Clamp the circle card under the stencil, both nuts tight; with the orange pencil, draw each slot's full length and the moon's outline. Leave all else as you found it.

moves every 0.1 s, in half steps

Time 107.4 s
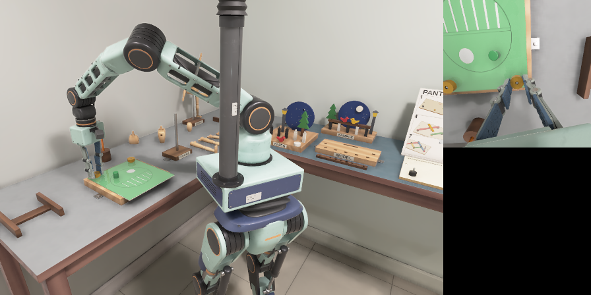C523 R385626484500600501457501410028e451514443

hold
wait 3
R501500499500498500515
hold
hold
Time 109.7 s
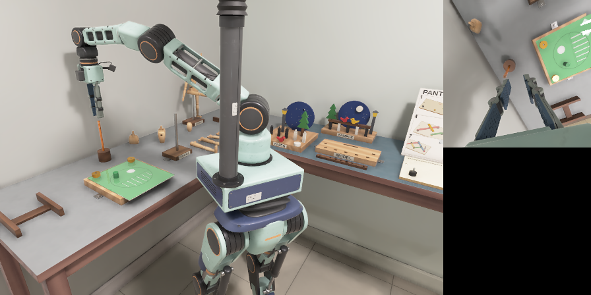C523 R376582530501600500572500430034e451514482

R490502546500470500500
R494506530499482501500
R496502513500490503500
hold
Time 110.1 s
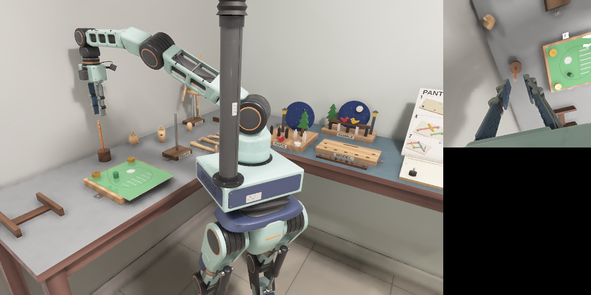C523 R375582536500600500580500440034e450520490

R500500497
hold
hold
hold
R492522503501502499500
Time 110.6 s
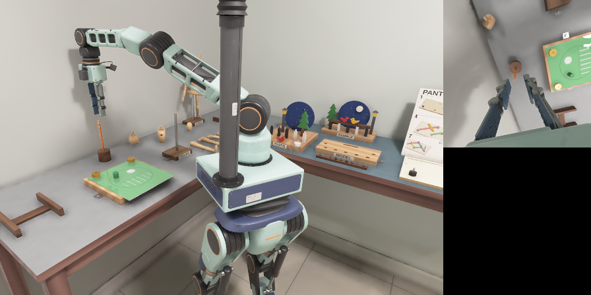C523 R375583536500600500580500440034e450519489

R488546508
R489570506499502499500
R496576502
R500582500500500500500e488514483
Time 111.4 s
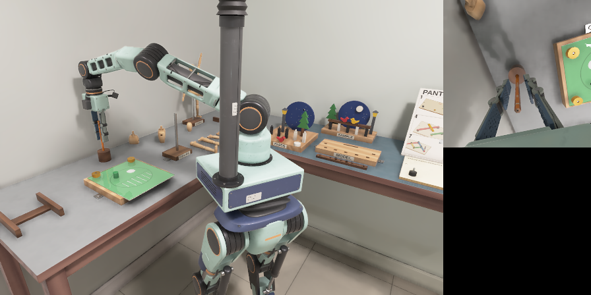C523 R374614537501600500579499439034e445529488

R500552500
R500526500
R500508500
hold
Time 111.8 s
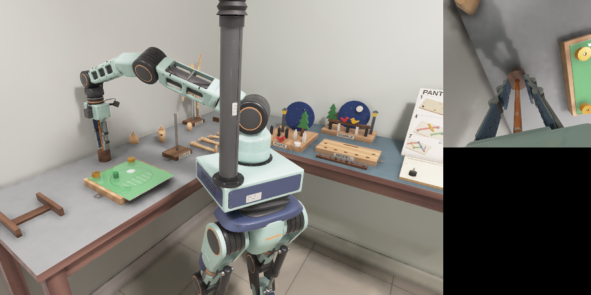C523 R374621537501600500579499439034e444531488

R500500500500500500466
hold
hold
hold
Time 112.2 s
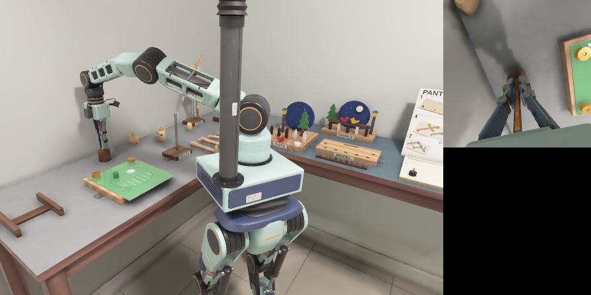C523 R374621537501600500579499439008e444531488

hold
hold
hold
hold
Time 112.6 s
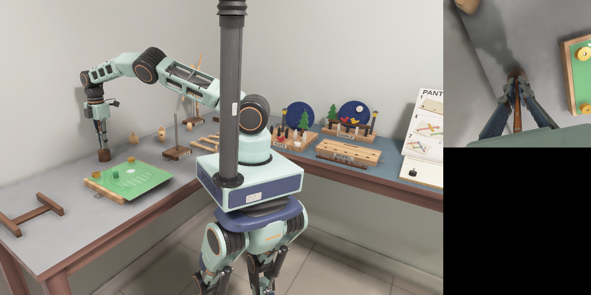C523 R374621537501600500579499439007e444531488

R500472500
R501440499
R509412487
R520406470
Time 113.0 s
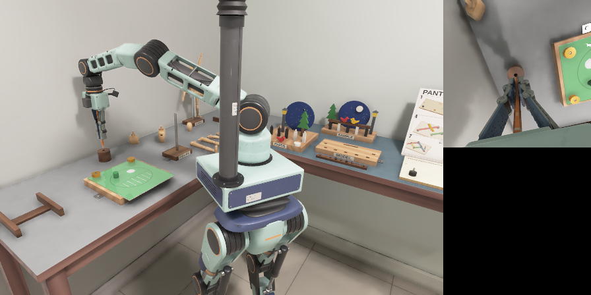C523 R375607535500600500579500439007e446525487

R537426436
R555458409
R564476393500498500500e555408409
R565484391
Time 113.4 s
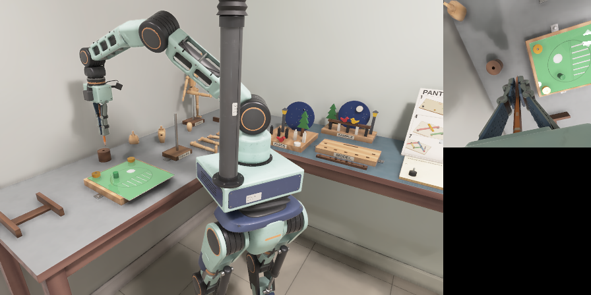C523 R386598515499600500580501439007e456505471

R567492390500498497500
R565498391
R564508393
R563516394499498499500
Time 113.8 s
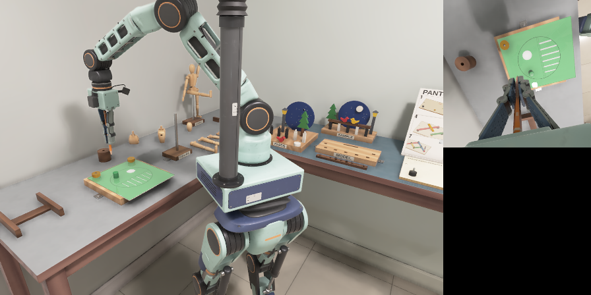C523 R400598492500600501580501440007e470491457

R561526399
R556536407499498499500
R539544435
R519544465
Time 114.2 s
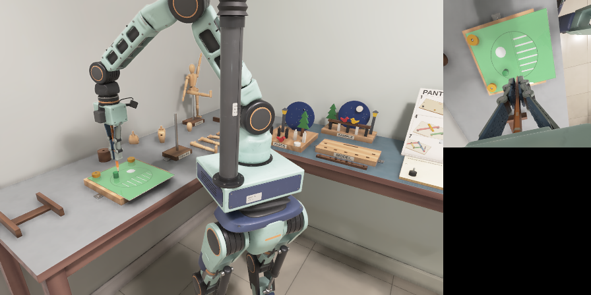C523 R411606475500600501581501441007e479486451

R507530487
hold
hold
hold
hold
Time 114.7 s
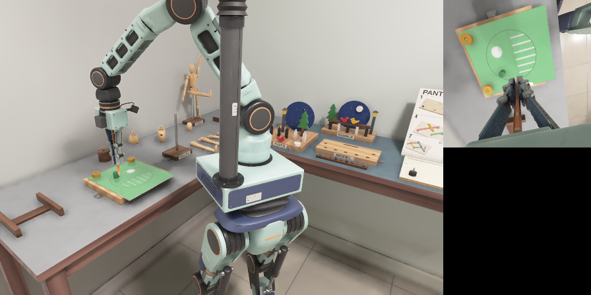C523 R411608474500600500581500441007e478487450

hold
R500502500
R503506500
R504510498
R504510498
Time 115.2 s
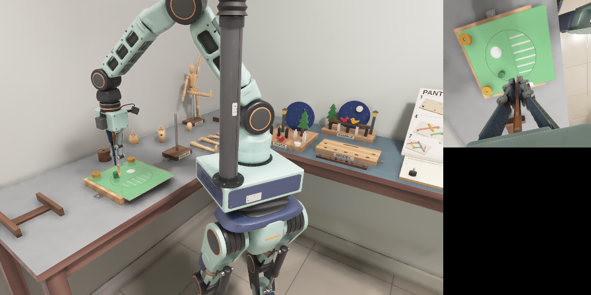C523 R412610474500600500581500441007e478487450

R504510498
R504510498
R504510498499500499500
R506510500
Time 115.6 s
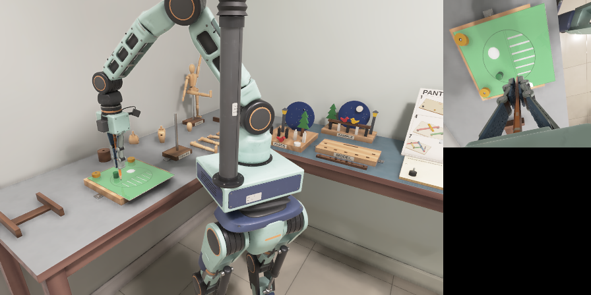C523 R413612474501600499581499441007e477487450

R504510498
R501510499
R500508500
R500508500
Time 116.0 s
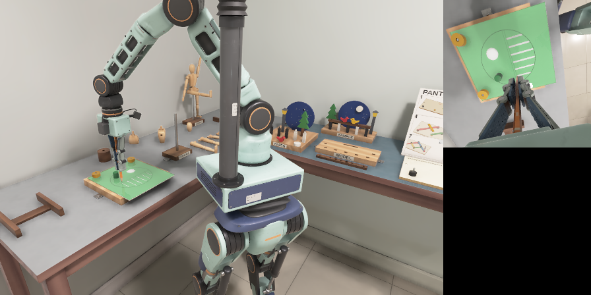C523 R413614474501600499581499441007e476488450

R500506500
R500506500
R500506500
R500500500
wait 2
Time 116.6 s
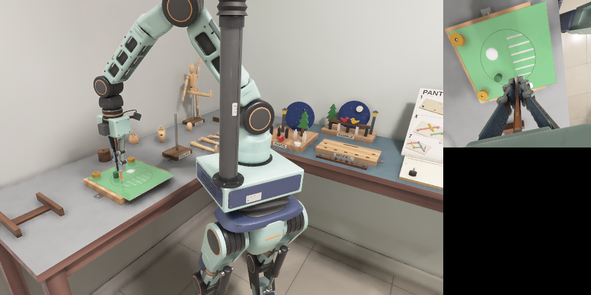C523 R413615474501600499581499441007e476488450

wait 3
R499502501
R499504501
R504506496
R511506491501500501500
R518506487
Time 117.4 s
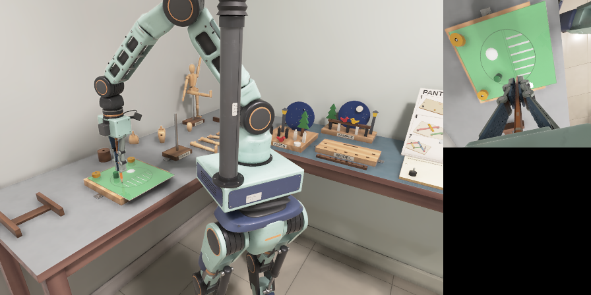C523 R414615473500600500581500441007e477488450

R521506486
R519506488
R521506486
R519506485
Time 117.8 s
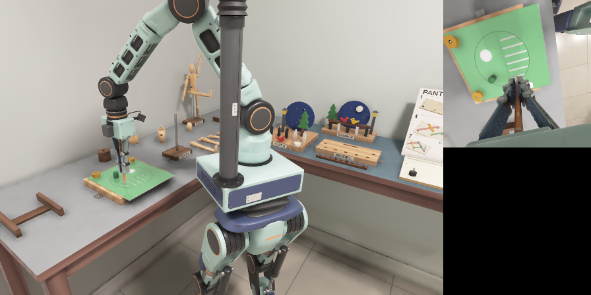C523 R417615470499600500581501441007e480486449

R521506486
R519506488
R519504488
R514504491
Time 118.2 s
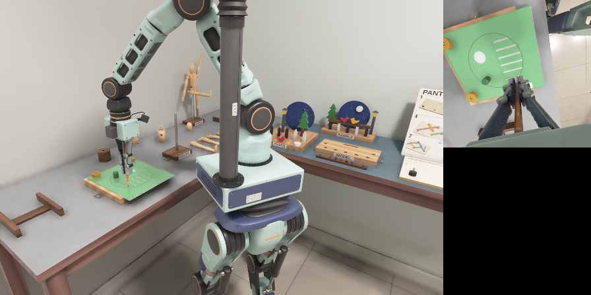C523 R421615468499600500581501441007e483485449

R507502495
R499496501
R493490510
R487490529
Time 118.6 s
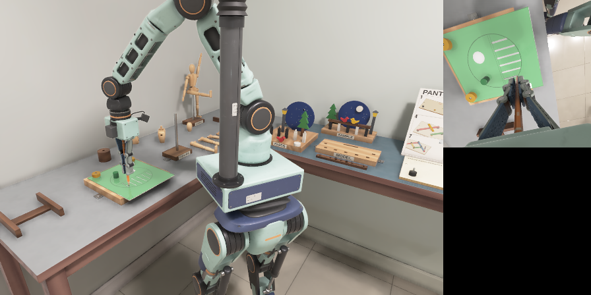C523 R421614468500600500581500441007e483484449

R483494545
R483500542
R481504532
R487508517
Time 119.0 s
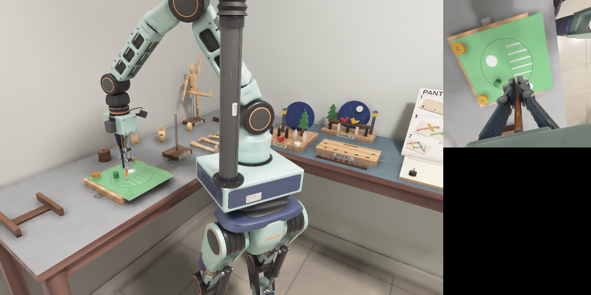C523 R417613476500600500581499441007e479486452

R493508507
R497504506
R499502507
R497504506
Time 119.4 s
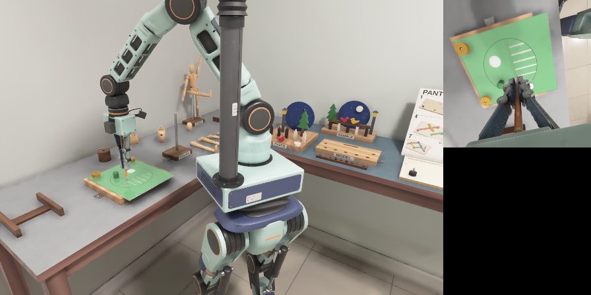C523 R416615478500600500581500441007e477487452

R497506500
R504506496
R511504491
R518504487
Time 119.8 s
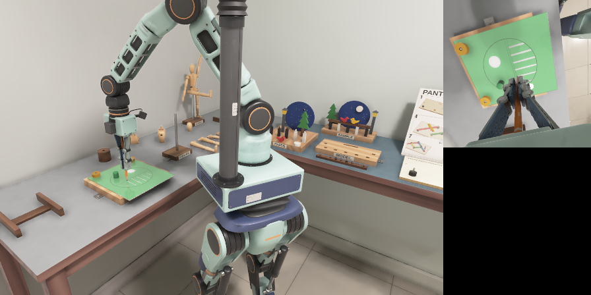C523 R417615477500600500581500441007e478487452

R518504487
R518504487
R518504487
R518504487
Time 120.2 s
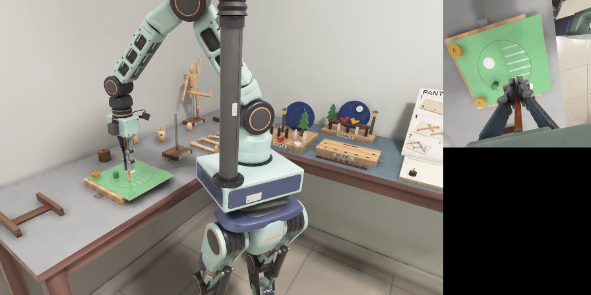C523 R420615475499600500581501441006e481485451

R518504487
R518504487
R519504488
R518504487
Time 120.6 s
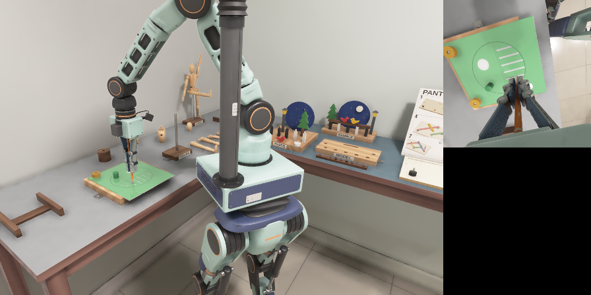C523 R424615472499600500581501441006e484484451

R517504488
R517504488
R517504488
R514504491
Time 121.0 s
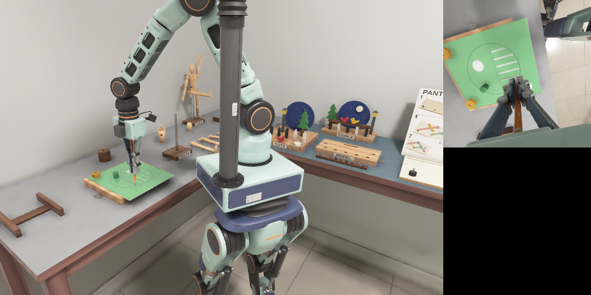C523 R427615470499600500581501441006e486482451

R508502494
hold
R504502498
hold
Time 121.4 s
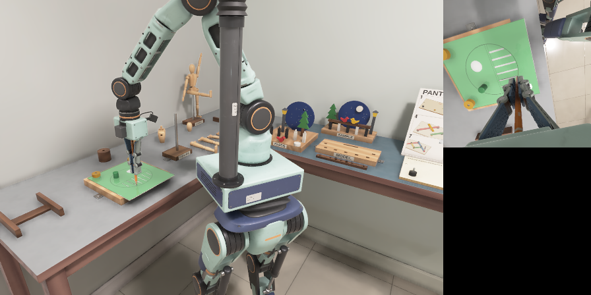C523 R427615469499600500581501441007e487482451

hold
R499496501
R490490510
R480490533
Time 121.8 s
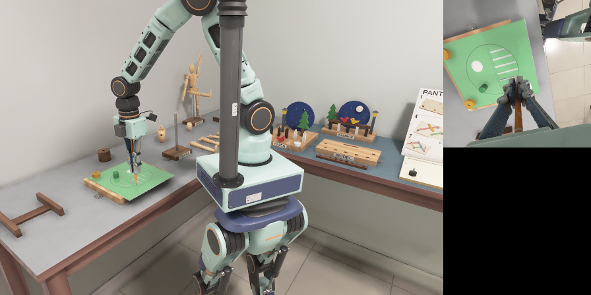C523 R427614470500600500581500441007e486482451

R474494552
R468500552
R470504541
R481508521
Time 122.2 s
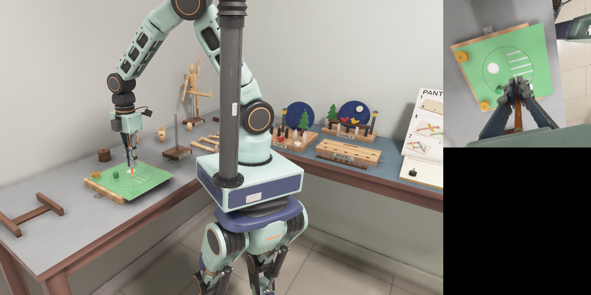C523 R420614480501600499581499441007e480485454

R490508510
R496504507
R499502507
R499504504
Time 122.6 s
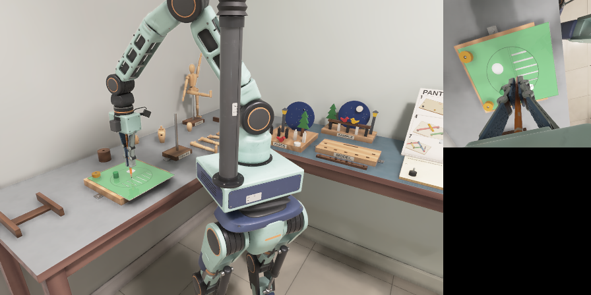C523 R419615482500600500581500441007e479486455

R497506500
R504504496
R511504491
R515504487
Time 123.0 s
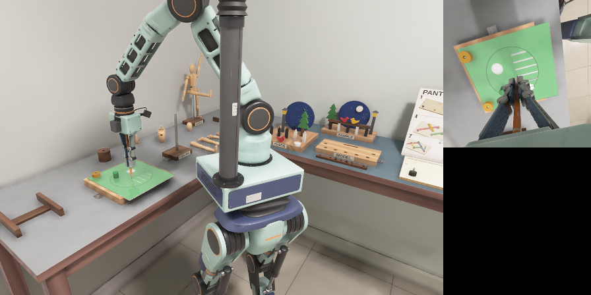C523 R420615482500600500581500441006e479486454

R518504487
R518504487
R518504487
R517504488
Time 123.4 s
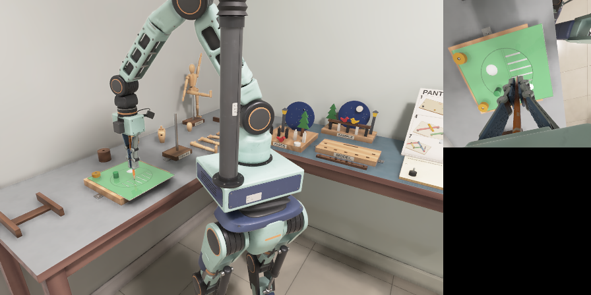C523 R423615479499600500581501441006e482484454

R517504488
R518504487
R518504487
R517504488
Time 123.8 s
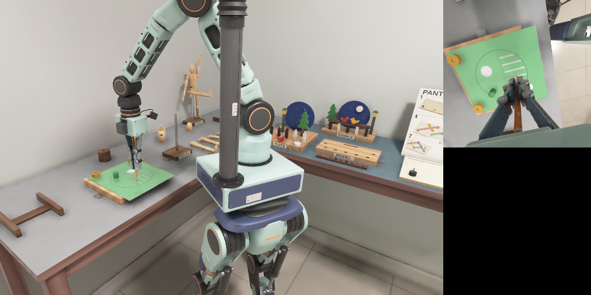C523 R426615477499600500581500441006e485483453

R517504488
R519504488e508498491
R519504488
R518504487
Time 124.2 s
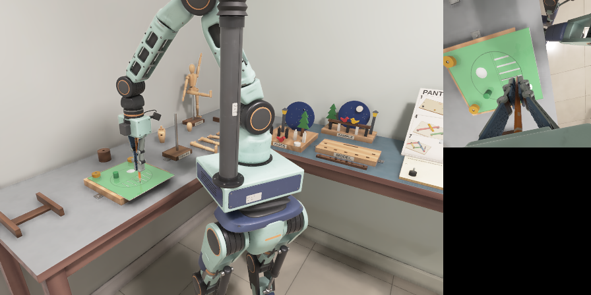C523 R430615474499600500581501441006e487482452

R515504490
R511504491
R507502495
R499496501
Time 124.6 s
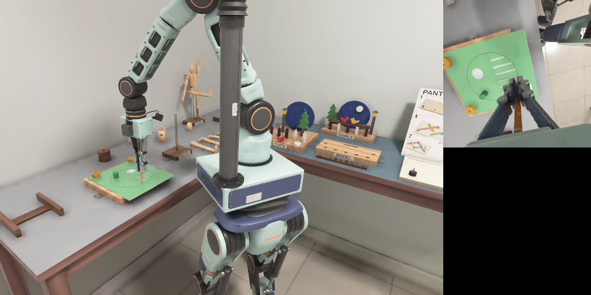C523 R432615473500600500581500441006e489481452

R490490510
R479490535
R469494554
R462500555
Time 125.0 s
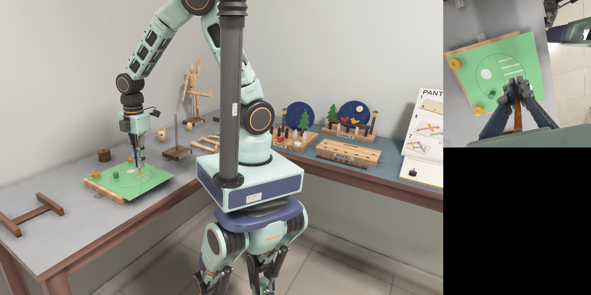C523 R427613480500600500581500441006e486482454

R466504542
R477508525
R490508510
R497504506
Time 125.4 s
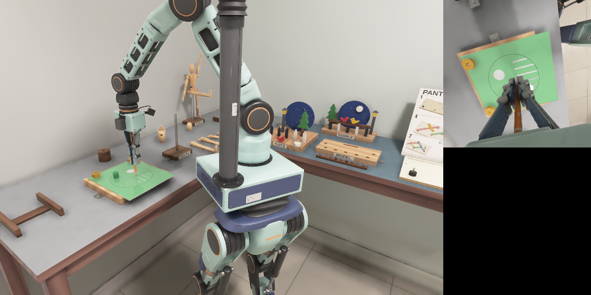C523 R422614486500600500581500441006e480485456

R500502506
R499504504
R496506502
hold
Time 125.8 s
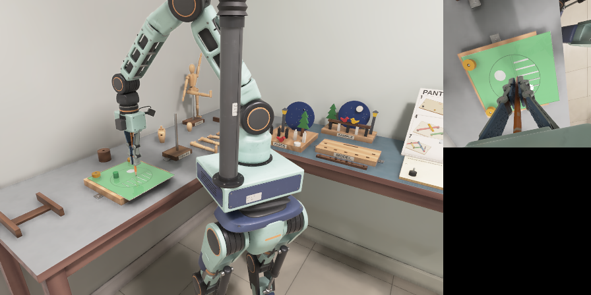C523 R422615487500600499581499441007e479486456

hold
R504504496
R511506491
R518506487
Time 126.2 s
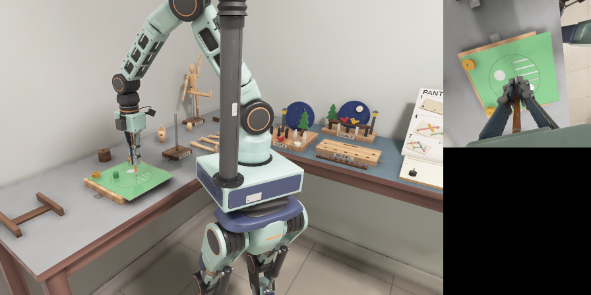C523 R423615486499600500581500441006e480485456

R518504487
R518504487
R517504488
R518504487
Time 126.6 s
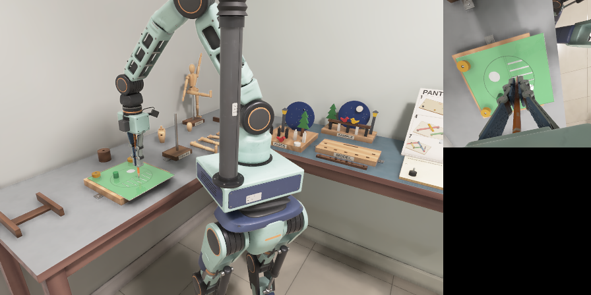C523 R426615483499600500581500441006e483484455

R518504487
R517504488
R517504488
R517504488
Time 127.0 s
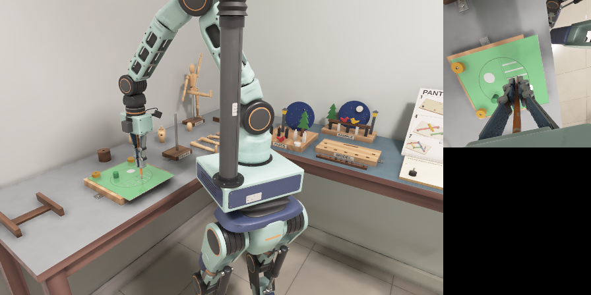C523 R429615481499600500581501441006e486482455

R517504488
R518504489
R519504488
R518504487
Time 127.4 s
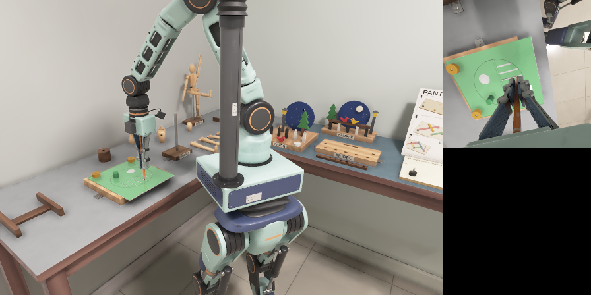C523 R433615479499600500581501441006e489481455

R517504488
R512504492
R507502495
R499496501
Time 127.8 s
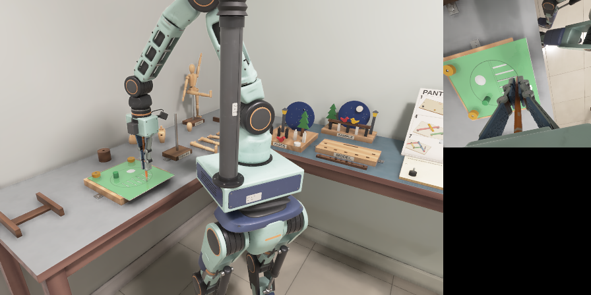C523 R435615477499600500581501441006e490480455

R490490510
R479490535
R468494555
R464500557
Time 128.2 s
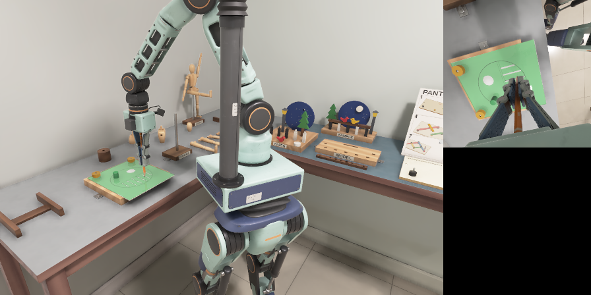C523 R431613484500600500581499441006e487482456

R465504544
R477508525
R490508510
R497504506
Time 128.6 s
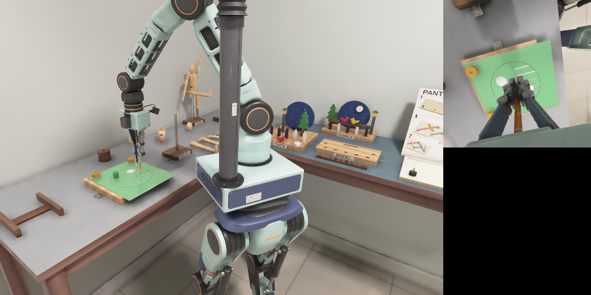C523 R425614490500600500581499441006e481484458

R499502507
R499504504
R497506500
R504504496
